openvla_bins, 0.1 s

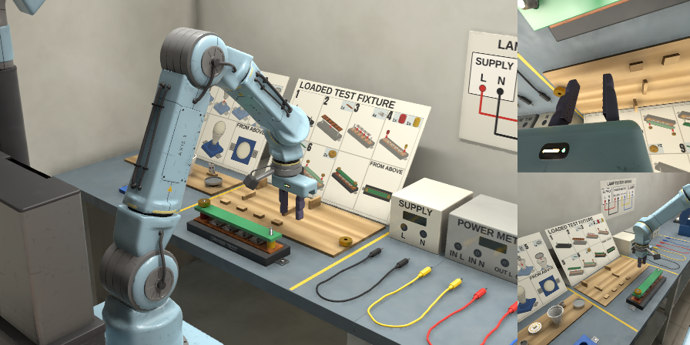R 61 81 1577, 1 93 37, -69 -26 67, 37. Camera 736, -1 -93 -37

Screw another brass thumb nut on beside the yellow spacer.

143 132 122 127 98 117 131
